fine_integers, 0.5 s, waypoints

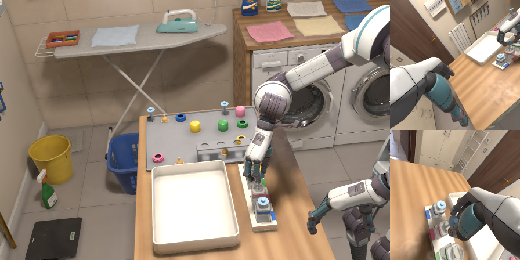R 591 -90 164, -2 0 -100, 89 46 -2, 32, tips 21 30 153, 34 82 155, 9 83 154. L 599 353 352, 1 0 -100, -87 50 0, 119, tips 21 14 152, 30 -130 154, 6 -130 154. Base. Camera 1194 942 1268, -27 -75 -60, -92 38 -6
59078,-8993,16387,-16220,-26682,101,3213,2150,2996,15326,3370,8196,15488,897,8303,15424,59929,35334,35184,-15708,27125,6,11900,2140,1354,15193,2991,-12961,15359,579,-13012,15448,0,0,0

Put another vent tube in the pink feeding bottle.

59111,-8999,12031,-16244,-26685,76,1726,2187,3475,15289,3340,7790,15430,896,8200,15398,59931,35342,35194,-15707,27124,9,11900,2137,1351,15194,2994,-12958,15361,579,-13009,15449,2,7,1
